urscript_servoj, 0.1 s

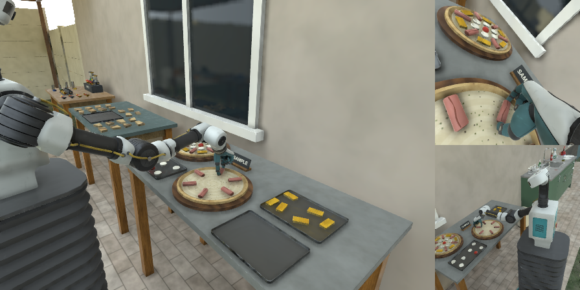R joints 54 0 44 14 -63 -23, 697 -197 43, -1 0 -100, 94 35 -1, 30, tips 14 15 124, 15 77 125, 7 44 68, -10 41 61, -21 40 55. Torso joints 405. Base. Camera -121 -905 585, 70 62 -36, 67 -75 0
servoj([0.9474, 0.0065, 0.7619, 0.2406, -1.1009, -0.4036])
rq_move(174)
set_thumb([0.014, 0.015, 0.124])
set_index([0.015, 0.077, 0.125])
set_middle([0.007, 0.044, 0.068])
set_ring([-0.010, 0.041, 0.061])
set_little([-0.021, 0.040, 0.055])
set_torso([0.405])
set_base([0.000, 0.000, 0.0000])

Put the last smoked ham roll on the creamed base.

servoj([0.9430, 0.0057, 0.7694, 0.2386, -1.1025, -0.4012])
rq_move(176)
set_thumb([0.014, 0.014, 0.124])
set_index([0.015, 0.076, 0.125])
set_middle([0.007, 0.044, 0.069])
